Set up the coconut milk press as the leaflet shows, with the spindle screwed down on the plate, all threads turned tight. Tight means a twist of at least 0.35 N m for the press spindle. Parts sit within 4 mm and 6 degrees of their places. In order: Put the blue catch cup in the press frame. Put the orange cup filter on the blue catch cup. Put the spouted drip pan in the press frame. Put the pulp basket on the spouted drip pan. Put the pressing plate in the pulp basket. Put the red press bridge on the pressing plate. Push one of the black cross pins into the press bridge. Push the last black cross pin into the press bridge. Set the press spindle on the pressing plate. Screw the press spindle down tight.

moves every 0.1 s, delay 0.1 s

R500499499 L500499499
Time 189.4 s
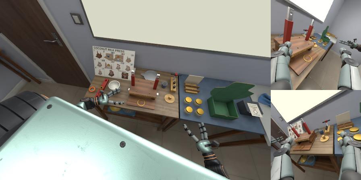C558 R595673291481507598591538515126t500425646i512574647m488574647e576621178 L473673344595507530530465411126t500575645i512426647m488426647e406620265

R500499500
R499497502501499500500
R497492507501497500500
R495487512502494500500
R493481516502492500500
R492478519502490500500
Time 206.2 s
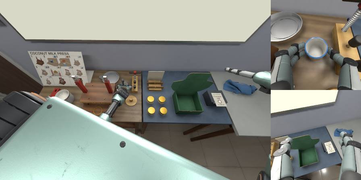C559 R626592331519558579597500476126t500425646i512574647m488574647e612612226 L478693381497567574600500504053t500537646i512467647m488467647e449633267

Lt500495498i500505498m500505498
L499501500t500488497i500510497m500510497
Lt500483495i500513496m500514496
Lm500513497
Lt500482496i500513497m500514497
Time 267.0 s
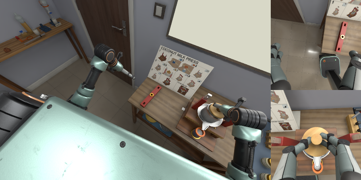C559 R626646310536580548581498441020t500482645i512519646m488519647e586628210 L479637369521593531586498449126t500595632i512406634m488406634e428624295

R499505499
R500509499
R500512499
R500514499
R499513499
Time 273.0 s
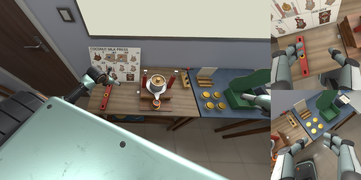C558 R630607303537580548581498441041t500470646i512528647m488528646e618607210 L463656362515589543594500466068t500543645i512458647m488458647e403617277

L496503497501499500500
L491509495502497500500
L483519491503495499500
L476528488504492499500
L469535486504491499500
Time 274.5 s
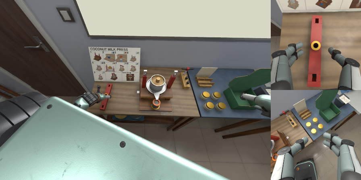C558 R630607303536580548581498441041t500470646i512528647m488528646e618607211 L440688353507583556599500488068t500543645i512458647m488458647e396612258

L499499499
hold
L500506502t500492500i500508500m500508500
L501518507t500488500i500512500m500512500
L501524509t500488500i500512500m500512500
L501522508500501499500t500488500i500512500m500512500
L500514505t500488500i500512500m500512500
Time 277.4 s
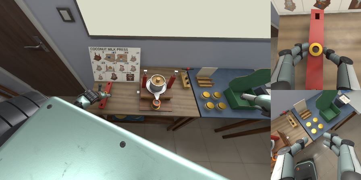C559 R630607303537580548581498441041t500470646i512528647m488528646e618607210 L442688356509583555599500484034t500525645i512474647m488474646e398614259

L535471480501515500500
L537469478500518500500
L539466480500519500500
L539465480500519500500
L538464481500518499500
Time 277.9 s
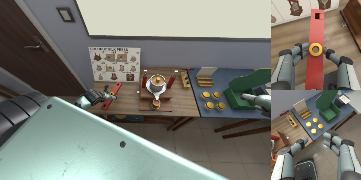C558 R630607303537580548581498441041t500470646i512528647m488528646e618607211 L459675347523583551591501458034t500525645i512474647m488474646e397613256

L538464481500519499500
L538464483500519500500
L539463487501519500500
L540463492500519499500
L541465498500518499500
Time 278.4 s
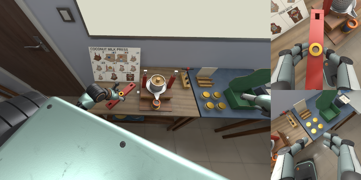C558 R630607303537580548581498441041t500470646i512528647m488528646e618607211 L481655338540583540570501429034t500525645i512474647m488474646e410622255

L543465505500518499500
L542467509500517500500
L543468513500518500500
L544468517500517500500
L541471520500516500500
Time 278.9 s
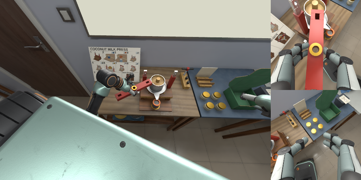C558 R630607303537580548581498441041t500470646i512528647m488528646e618607210 L502641341550583527547500412034t500525645i512474647m488474646e439633266

L540471522501516499500
L539472525501515499500
L539473527501514499500
L538474528501514500500
L537475528501513500500
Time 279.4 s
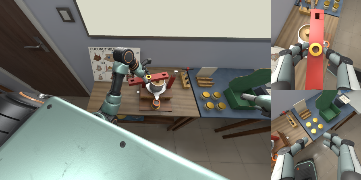C559 R630608302536580548581498441041t500470646i512528647m488528646e618606210 L525627355555583511518501402034t500525645i512474647m488474646e472625292

L533478527500511499500
L529481525500510499500
L521491519501508499500
L513502513501505499500
L505510506
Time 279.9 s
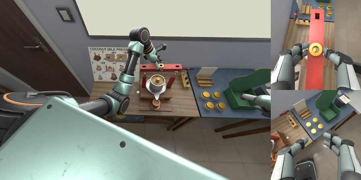C559 R630608302536580548581498441041t500470646i512528647m488528646e618606209 L540620366556583501500501400034t500525645i512474647m488474646e480615305

L500510502
L498506499501500500500
hold
hold
hold
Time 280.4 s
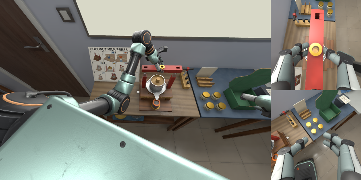C559 R630608302536580548581498441041t500470646i512528647m488528646e618606210 L542624368556583500498501400034t500525645i512474647m488474646e480615305

hold
hold
L497496498t500474490i500523492
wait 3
L498499500
L498501500
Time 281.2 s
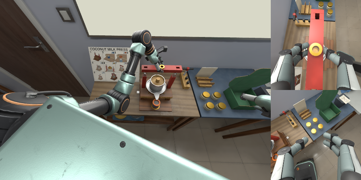C559 R630608302536580548581498441041t500470646i512528647m488528646e618606210 L542624368556583500498501400034t500525645i512474647m488474646e480615305

L498503500
L498504499
L498505499
L498505499
L498504500
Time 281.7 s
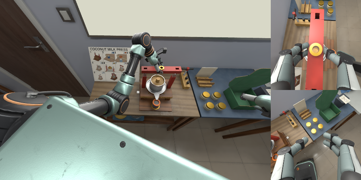C559 R630607302536580548581498441041t500470646i512528647m488528646e618606210 L542627369557583500498501400034t500525645i512475647m488475647e479616304

L498499500500500500500
L498497499
hold
L498497499
L499502499
L499509500
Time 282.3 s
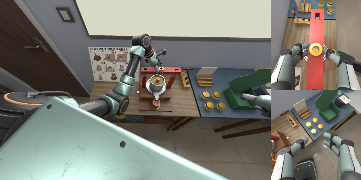C559 R630608302536580548581498441041t500470646i512528647m488528646e618606210 L542629368556583500498501400034t500526645i512475647m488475646e479616304

L498513500
L498514499
L498514499
L498513499
L498508500
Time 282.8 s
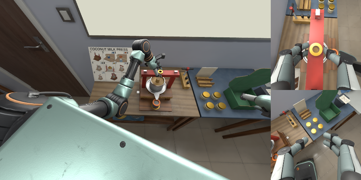C559 R630608302536580548581498441041t500470646i512528647m488528646e618606210 L542637368556583500498501400034t500526645i512475647m488475646e477618301

L498504499
hold
hold
hold
R501502503500498500500t500496499i500504500m500504500 L498501499t500486496i500512497m500511497
R505507507499496500500 L498500499t500499500i500500501m500501500
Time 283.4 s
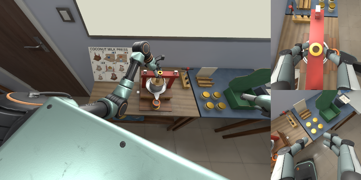C558 R630608303536580548581498441041t500470646i512528647m488528646e618606210 L542638369556583500498501400034t500526645i512475647m488475646e477618301

R509513514499492500500t500497500 Lt500501500i500499500m500499500
R513519519499489499500i500502500m500502500 Lt500503500i500498500m500498500
R517526523500486499500 Lt500503499i500497499m500497499
R520532524501484499500 L499499499t500508500i500492500m500492500
R521536522502483499500 L497493499i500493500m500493500
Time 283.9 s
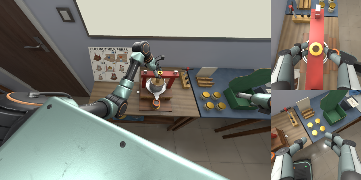C559 R636618312527580553590497457049t500466646i512532647m488532646e615610212 L542639369556583500498501400041t500529645i512471647m488471646e477619301

R520537518503484499500 L494487499
R518536513505485500500 L489478499t500502500
R515533508506487500500 L483472498500498498500
R510524503505492499500 L473470495501495495500
R505515500503495499500 L462472491502491492500
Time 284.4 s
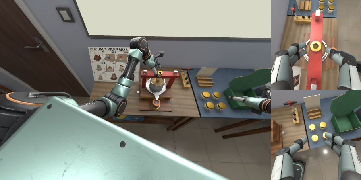C559 R645635320514577562598499480049t500466646i512532647m488532646e613611210 L538631368557582501499502400054t500536646i512465647m488465647e475618303

R500505500 L454477487502488490500
L451485485503487490500
L453498484503487491500
R499498499 L460511484502488493500
L464524482502488495500
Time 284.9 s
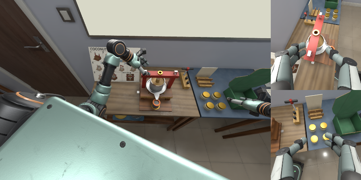C558 R647639320511575565599498485049t500466646i512532647m488532646e613611209 L517622363567572517520505402054t500536646i512465647m488465647e447626296

R500499499501500500500 L466531480502487497500
L466534477501487498500
L464535474500486498500
L464533473500485498500
L465531473501485498500
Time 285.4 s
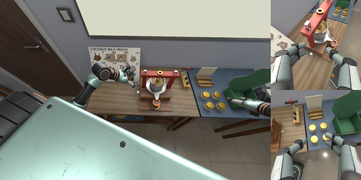C558 R647639321511575565599499485049t500466646i512532647m488532646e613611209 L499637353565568534542506409054t500536646i512465647m488465647e413624275

L469528475501487498500
L474523479500489498500
L480517484500492499500
L486512488500494499500
L492506494
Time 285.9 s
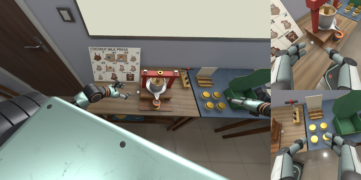C558 R647639321511575565599499485049t500466646i512532647m488532646e614611209 L485650342558566548561504421054t500536646i512465647m488465647e394610258

L497502497
hold
hold
hold
hold
L499500500500499500500
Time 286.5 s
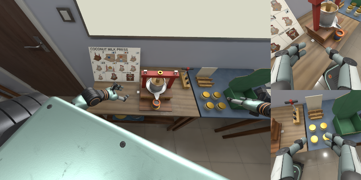C558 R647639321511575565599499485049t500466646i512532647m488532646e613611209 L483652340557566549563504422054t500536646i512465647m488465647e392608256

L500500500
hold
hold
hold
B501499504
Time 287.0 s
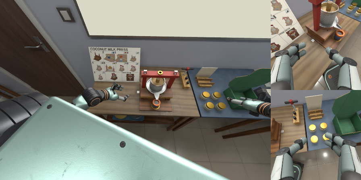C558 R647639321511575565599499485049t500466646i512532647m488532646e613611209 L483652340557566550563504423054t500536646i512465647m488465647e393609255

B505498516
B510495532
B515492549
B518490561
B521490570
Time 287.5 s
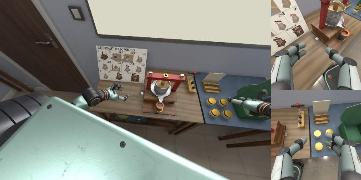C558 R647639321511575565599498485049t500466646i512532647m488532646e613611207 L483652340557565550563504423054t500536646i512465647m488465647e394609257

B522489573
B521490568
B519491562
B515493552
B510494537
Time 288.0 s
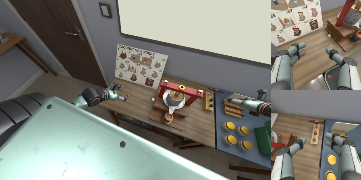C559 R647639321511575565599499485049t500466646i512532647m488532646e613611209 L483652340557566550563504423054t500536646i512465647m488465647e393609255

B505497517
hold
hold
hold
hold
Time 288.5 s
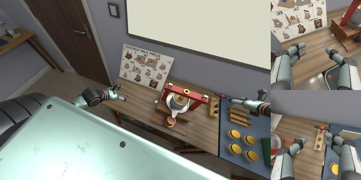C558 R647639321511575565599498485049t500466646i512532647m488532646e614611209 L483652340557566550563504423054t500536646i512465647m488465647e393609255

hold
hold
hold
hold
R501505498502498500500
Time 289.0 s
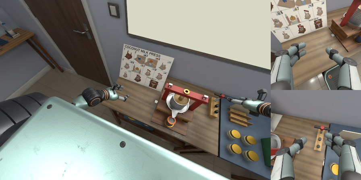C558 R647639321511575565599499485049t500466646i512532647m488532646e613611209 L483652340557566550563504423054t500536646i512465647m488465647e393609255

R503513498503497500500
R505526495507495501500
R505535493511494501500
R504540488513495500500
R502537485513497499500
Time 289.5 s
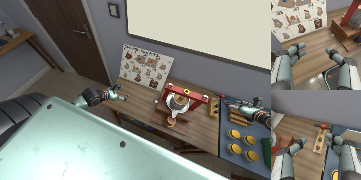C558 R649651319505567574600501492049t500466646i512532647m488532646e612612205 L483652340557566550563504423054t500536646i512465647m488465647e393609255

R500533484512498498500
R499527486511499498500
R499521488509500499500
R499519488507500499500
R499520493506499499500
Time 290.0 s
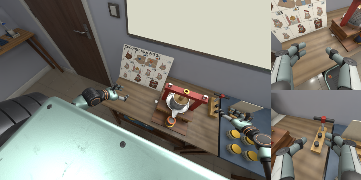C558 R650666313505552586600500494049t500466646i512532647m488532646e607615198 L483652340557566550563504423054t500536646i512465647m488465647e393609255

R499523498505499499500
R500519504
R499514506501500500500
R499507505
hold
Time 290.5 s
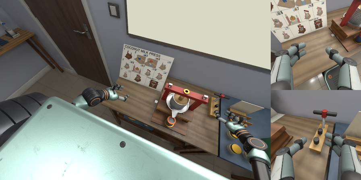C558 R650676313504547588600500495049t500466646i512532647m488532646e602619203 L483652340557566550563504423054t500536646i512465647m488465647e393609255

hold
hold
hold
R501510504499500500500t500505500i500496500m500496500
R501520510i500495500m500495500
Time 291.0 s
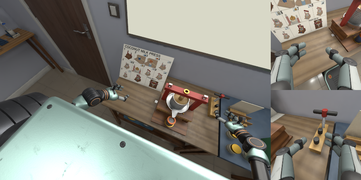C558 R650676314504547588600500495048t500467646i512532647m488532646e602619203 L483652340557566550563504423054t500536646i512465647m488465647e393609255

R500522512t500506500i500495500
R499517510t500506500i500495500m500495500
R500509505t500506500i500495500m500495500
Rt500506500i500495500
Rt500506500i500495500m500496500
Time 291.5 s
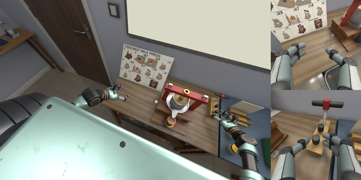C558 R650685318504547588600500495032t500476646i512525646m488525646e600622213 L483652340557566550563504423054t500536646i512465647m488465647e393609255

R499499498t500506500i500495500m500496500
Rt500506500i500495500m500496500
Rt500506500i500495500m500496500
Rt500506500i500495500m500496500
Rt500500499i500500499m500496500
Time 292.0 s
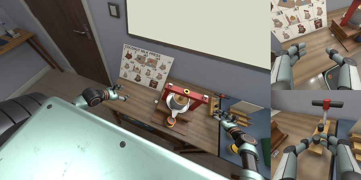C558 R650685318504547588600500495018t500484646i512519647m488519646e600622213 L483652340557566550563504423054t500536646i512465647m488465647e393609255

Ri500500499m500499500
Rt500512495i500491497m500494498
Rt500522491i500484495m500487495
R499495500t500528486i500479492m500481492
R500489500i500478492m500481492
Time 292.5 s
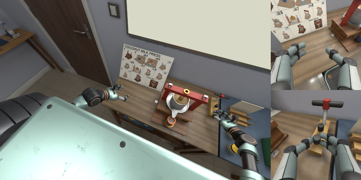C558 R650685318504547588600500495015t500486645i512518646m488518646e600622213 L483652340557566550563504423054t500536646i512465647m488465647e393609255

R500481499t500525487i500478491m500480492
R500474499
R500470499
R500471499
R499478499
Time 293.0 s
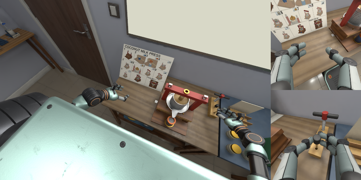C558 R650673318504548588600500495014t500487645i512518647m488518646e602619206 L483652340557566550563504423054t500536646i512465647m488465647e393609255

R499484500
R499492500
hold
R499499499
hold
R498499498
R492497496501498498500
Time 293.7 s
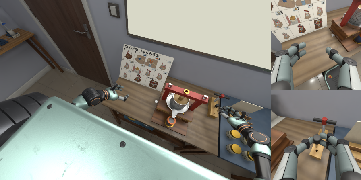C558 R650669318504547588600500495014t500487645i512518647m488518646e603618204 L483652340557566550563504423054t500536646i512465647m488465647e393609255

R485494493503496495500
R475491489504495492500
R467489487505493490500
R458487485507491488500
R455485485508490486500
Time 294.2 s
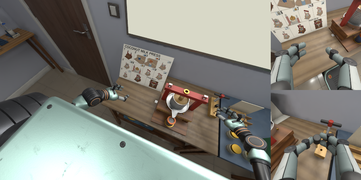C558 R639665314502542591599488504014t500487645i512518647m488518646e600617192 L483652340557566550563504423054t500536646i512465647m488465647e393609255

R452484485508490485500
R451483487508490485500
R449483489508489485500
R450482491508490485500
R450482493509490485500
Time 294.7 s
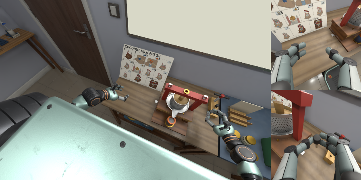C558 R616658307495530595592464516014t500487645i512518647m488518646e593616180 L483652340557566550563504423054t500536646i512465647m488465647e393609255

R448481495509490485500
R450480498509490485500
R450480500509490484500
R453481502509490485500t500524488m500480491
R456483503509490485500
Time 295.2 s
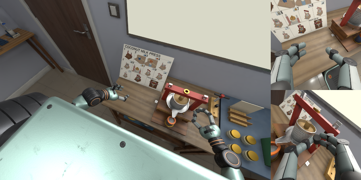C558 R590648305486518597575437522014t500487645i512518647m488517646e578618174 L483652340557566550563504423054t500536646i512465647m488465647e394609255

R459484503509490485500
R463486503509490485500
R467488503509491485500
R469488504510490485500
R471489504509490486500
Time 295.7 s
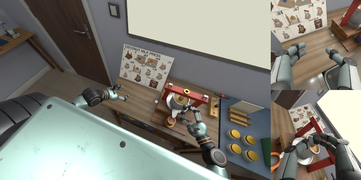C558 R570640307473508596551417521014t500486645i512517647m488517646e560622177 L483652340557566550563504423054t500536646i512465647m488465647e394609255

R473490504509490485500
R474491504509490485500
R476492504509490485500
R477493505509490485500
R478493505509490485500
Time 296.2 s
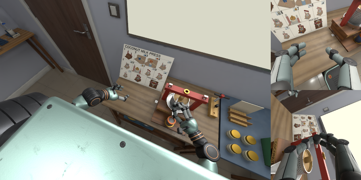C558 R555635309459501591524404512014t500486645i512517647m488517646e550625183 L483652340557566550563504423054t500536646i512465647m488465647e394609255

R480494506509491486500
R483496508509491487500
R490500513507493490500
R497504517504495492500
R503506517502497496500
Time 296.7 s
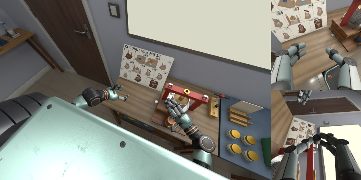C558 R545634314445499583499400498014t500486645i512517647m488517646e545629195 L483652340557566550563504423054t500536646i512465647m488465647e394609255

R505506514
R505503508
hold
hold
hold
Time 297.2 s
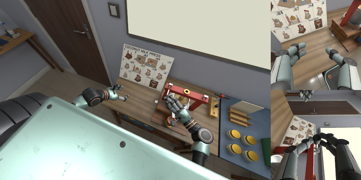C558 R547636319443500582497400497014t500486645i512517647m488517646e547630199 L483652340557566550563504423054t500536646i512465647m488465647e394609255

hold
R502501502
R503503505499499499500
R504503507
R504503507
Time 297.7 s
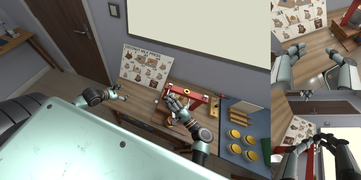C558 R547636320443500582496400498014t500486645i512517647m488517646e548631200 L483652340557566550563504423054t500536646i512465647m488465647e394609255

R504502508
R504502508
R504501508
R504500507
R504499507
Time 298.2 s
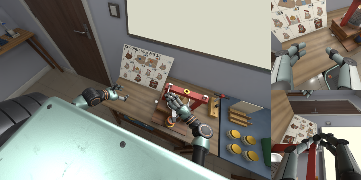C558 R549638325442501582496400498014t500486645i512517646m488517646e551632205 L483652340557566550563504423054t500536646i512465647m488465647e394609255

R504499507
hold
R501500501
hold
hold
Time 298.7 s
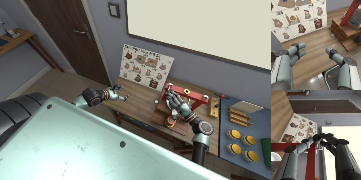C558 R550638328442501582496400498014t500486645i512517646m488517646e552632207 L483652340557566550563504423054t500536646i512465647m488465647e394609255

R503499505500500501500
R506499511501500501500
R507499514
R506499512
R505499509
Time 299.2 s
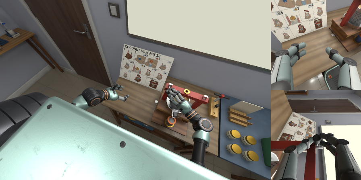C558 R552638332442500582496400497014t500486645i512517646m488517646e554633211 L483652340557566550563504423054t500536646i512465647m488465647e394609255

R503499506499500499500
hold
R501499500
hold
Rt500523488i500478490
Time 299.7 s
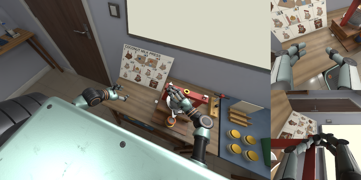C558 R553637335442501582496400498014t500486645i512517646m488517646e555633214 L483652340557566550563504423054t500536646i512465647m488465647e394609255

Rt500518492i500483493m500485494
R500500499t500506498i500494498m500495498
Rt500499500i500501500m500501500
Rt500498500i500502500m500502500
Rt500497500i500503500m500503500
Rt500496500i500504500m500504500
